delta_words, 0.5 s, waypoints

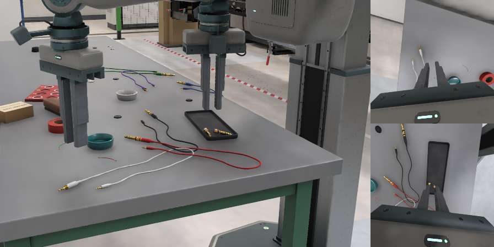R 64 314 1089, 0 100 0, 98 0 19, 16. L -197 315 859, 0 100 0, -73 0 68, 20. Base. Camera 387, 0 32 95, 100 -1 0

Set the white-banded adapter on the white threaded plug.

R right 1 up 1 away 2 tipaway 0 L right 1 up 2 away 2 tipaway 0 B526500537
